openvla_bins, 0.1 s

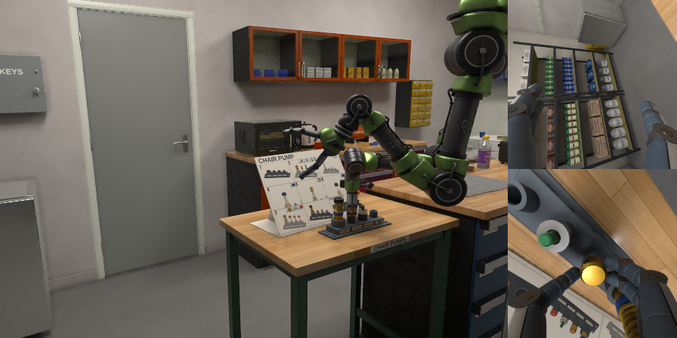R 397 175 1497, 2 98 18, -18 18 -97, 30, tips 0 -24 144, 12 23 146, -12 23 146. L 131 -48 1150, -91 32 26, 36 93 11, 126, tips 0 75 145, 12 -74 147, -12 -74 147. Base. Camera 537, -2 -98 -19

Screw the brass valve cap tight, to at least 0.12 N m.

128 128 128 127 87 119 71 128 128 128 128 128 128 128 128 128 128 128 128 128 128 128 255 128 128 128 128 128 128 128 128 128 128 128 128
